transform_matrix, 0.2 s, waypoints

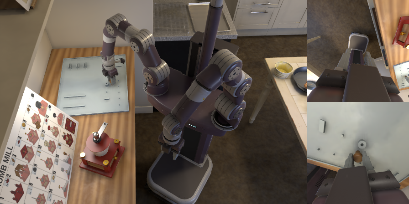R 2 -553 44, 0 -1 -100, -29 -96 1, 28. L 345 58 255, 0 0 -100, 0 -100 0, 46. Base. Camera 847 290 1292, -53 -33 -78, -54 84 0
right matrix: 0.958 -0.287 0.000 0.002 -0.287 -0.958 -0.012 -0.553 0.003 0.011 -1.000 0.044; gripper: 0.028
left matrix: 1.000 -0.002 -0.001 0.345 -0.002 -1.000 -0.002 0.058 -0.001 0.002 -1.000 0.255; gripper: 0.046
base: 0.000 0.000 0.000

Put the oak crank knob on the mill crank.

right matrix: 0.960 -0.279 -0.001 0.006 -0.279 -0.960 -0.006 -0.550 0.000 0.006 -1.000 0.061; gripper: 0.018
left matrix: 1.000 -0.013 -0.002 0.346 -0.013 -1.000 -0.003 0.059 -0.002 0.003 -1.000 0.255
